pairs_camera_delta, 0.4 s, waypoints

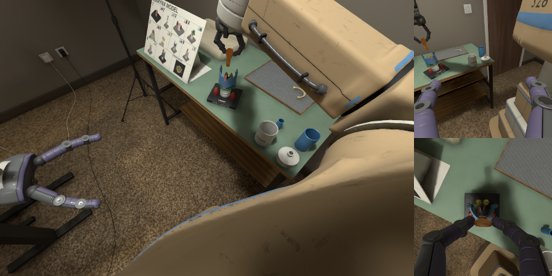R 86 -328 639, 13 24 96, 92 33 -21, 24, tips 0 -20 146, 0 20 146. L -234 61 347, 92 -9 39, 29 83 -48, 126, tips 0 75 146, 0 -74 147. Base. Camera 617, 0 -54 -84

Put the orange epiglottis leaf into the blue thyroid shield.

R: position x=-1 y=+8 z=+19 rotation rx=-1.6 ry=+1.3 rz=-0.8 grip=-15 thumb thumb_x=+0 thumb_y=+12 thumb_z=-4 index index_x=+0 index_y=-19 index_z=-7 | L: position x=+0 y=+0 z=+0
